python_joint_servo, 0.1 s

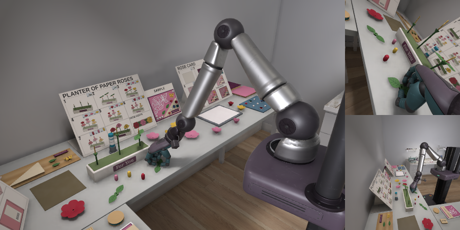R joints 14 52 23 113 -8 -15 -26, 522 104 -2, -1 0 -100, 87 49 -1, 9, tips 18 30 107, 18 64 108, 6 43 74, -10 40 66, -21 39 59. Torso joints 654. Base. Camera -45 720 645, 56 -71 -44, -79 -61 -2
arm.servo_j([0.245, 0.905, 0.395, 1.977, -0.135, -0.255, -0.452])
arm.gripper.move(0.009)
arm.move_thumb(0.018, 0.030, 0.107)
arm.move_index(0.018, 0.064, 0.108)
arm.move_middle(0.006, 0.043, 0.074)
arm.move_ring(-0.010, 0.040, 0.066)
arm.move_little(-0.021, 0.039, 0.059)
torso.move(0.654)
base.move(0.000, 0.000, 0.000)

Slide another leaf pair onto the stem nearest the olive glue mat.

arm.servo_j([0.245, 0.904, 0.395, 1.978, -0.134, -0.255, -0.452])
arm.gripper.move(0.005)
arm.move_thumb(0.018, 0.031, 0.107)
arm.move_index(0.018, 0.059, 0.108)
arm.move_ring(-0.010, 0.039, 0.066)
